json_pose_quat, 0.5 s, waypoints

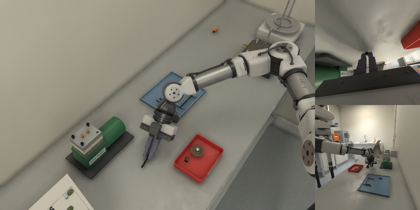R 682 107 22, -7 69 -72, -100 -9 1, 8. Base. Camera 379 533 866, 36 -55 -75, -82 -57 3
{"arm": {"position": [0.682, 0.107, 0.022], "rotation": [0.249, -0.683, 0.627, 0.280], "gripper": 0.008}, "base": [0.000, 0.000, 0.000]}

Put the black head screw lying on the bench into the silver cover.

{"arm": {"position": [0.681, 0.111, 0.135], "rotation": [0.094, -0.838, 0.512, 0.165], "gripper": 0.000}}
